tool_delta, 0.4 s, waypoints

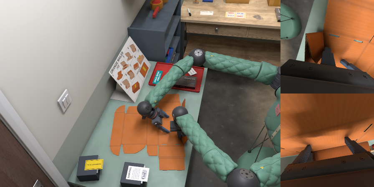R 48 1301 960, 64 76 -3, 5 0 100, 110. L 114 1293 861, 0 100 -1, -100 0 5, 0. Base. Camera 1320, -7 72 69, 100 10 0

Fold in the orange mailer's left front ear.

R504499510500500500501 L530520484500500500500 B500500500
